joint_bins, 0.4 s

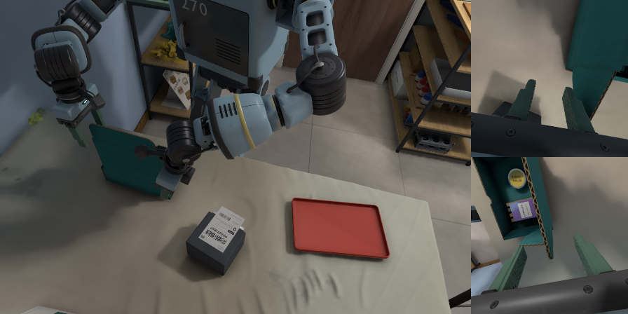R joints 71 14 -54 77 58 -104 -54, 524 -87 223, -1 9 -100, 97 23 1, 69. L joints 94 34 -107 83 96 -56 -31, 518 155 150, 5 -26 -96, -98 -21 1, 40. Torso joints 508. Base. Camera 866 504 863, -58 -28 -77, -50 86 7

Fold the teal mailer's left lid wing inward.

136 104 102 114 120 133 148 57 129 128 128 129 128 128 129 93 128 128 128 128
